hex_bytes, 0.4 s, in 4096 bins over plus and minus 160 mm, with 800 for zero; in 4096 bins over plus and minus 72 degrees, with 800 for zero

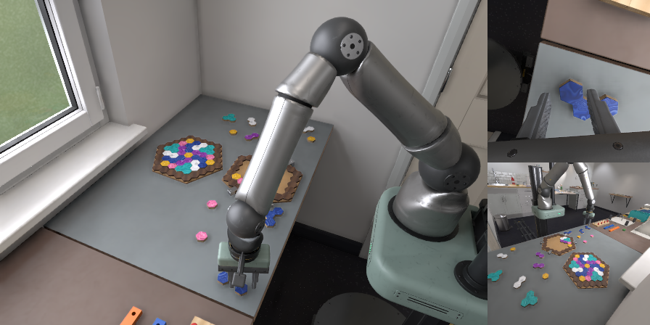R 16 710 442, 0 100 0, -100 0 4, 41. Base. Camera 748, 2 62 79, 100 -3 0

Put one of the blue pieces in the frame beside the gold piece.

81182B8AD80080080FA02800800800
